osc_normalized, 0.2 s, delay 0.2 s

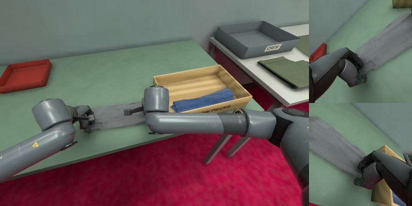R 494 28 29, -8 -1 -100, 98 18 -8, 31, tips 17 23 124, 26 71 125, 6 70 125, -15 71 121. L 449 269 29, -7 -2 -100, -98 -18 7, 32, tips 17 -23 124, 26 -71 125, 6 -70 124, -15 -69 121. Base. Head 0 49. Camera 128 0 535, 66 0 -75, 0 -100 0

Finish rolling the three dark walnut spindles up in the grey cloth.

[-0.027, -0.005, 0.000, 0.000, 0.000, 0.000, 0.33, 0.000, 0.000, 0.000, 0.000, 0.000, 0.000, 0.000, 0.000, 0.000, 0.000, 0.000, 0.000, -0.027, -0.004, -0.001, 0.000, 0.000, 0.000, 0.32, 0.000, 0.000, 0.000, 0.000, 0.000, 0.000, 0.000, 0.000, 0.000, 0.000, 0.000, 0.000, 0.000, 0.000, 0.000, 0.000, 0.000]
